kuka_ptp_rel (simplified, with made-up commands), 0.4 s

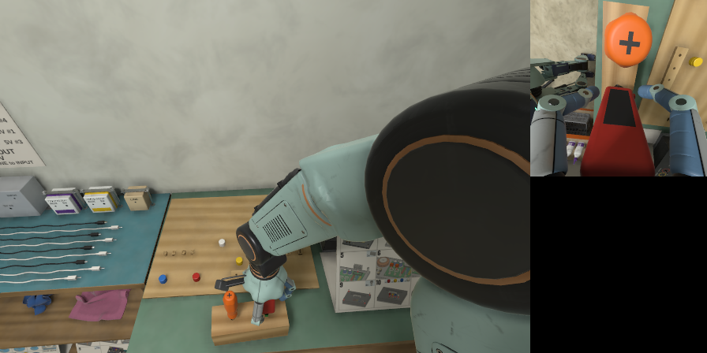R joints -32 19 125 -7 31 56, 321 203 143, 0 -1 -100, 95 -31 0, 64, tips 0 -40 146, 36 20 146, -34 20 147. Torso joints 301. Base. Camera 55 209 762, 75 -1 -66, -2 -100 0

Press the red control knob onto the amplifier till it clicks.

PTP_REL {A1 0.10, A2 -0.09, A3 -0.47, A4 0.52, A5 0.76, A6 -0.59}
GRIP(64.0)
